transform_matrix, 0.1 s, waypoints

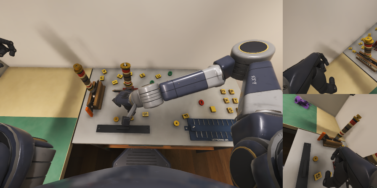R 322 85 873, -4 2 -100, 52 85 0, 24, tips 17 19 107, 16 74 108, 6 43 74, -10 40 66, -21 39 60. L 420 499 1079, -1 -9 -100, -98 18 0, 26, tips 16 -19 107, 16 -75 108, 6 -44 74, -10 -40 66, -21 -39 59. Base. Head 1 60. Camera 100 3 1409, 50 1 -87, 2 -100 0
right matrix: -0.854 0.519 -0.037 0.322 0.518 0.855 0.021 0.085 0.042 -0.002 -0.999 0.873; gripper: 0.024; thumb: 0.017 0.019 0.107; index: 0.016 0.074 0.108; middle: 0.006 0.043 0.074; ring: -0.010 0.040 0.066; little: -0.021 0.039 0.060
left matrix: -0.175 -0.984 -0.013 0.420 -0.981 0.176 -0.088 0.499 0.089 -0.002 -0.996 1.079; gripper: 0.026; thumb: 0.016 -0.019 0.107; index: 0.016 -0.075 0.108; middle: 0.006 -0.044 0.074; ring: -0.010 -0.040 0.066; little: -0.021 -0.039 0.059
base: 0.000 0.000 0.000
head: 0.016 1.047

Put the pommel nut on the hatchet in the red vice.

right matrix: -0.947 0.320 -0.016 0.321 0.320 0.947 0.007 0.125 0.018 0.001 -1.000 0.833; gripper: 0.025; thumb: 0.017 0.020 0.108; middle: 0.006 0.043 0.075; ring: -0.010 0.041 0.065; little: -0.021 0.039 0.059
left matrix: -0.175 -0.984 -0.014 0.420 -0.980 0.176 -0.090 0.499 0.091 -0.002 -0.996 1.079; thumb: 0.016 -0.019 0.108; index: 0.017 -0.075 0.108; little: -0.022 -0.039 0.058
head: 0.024 1.045
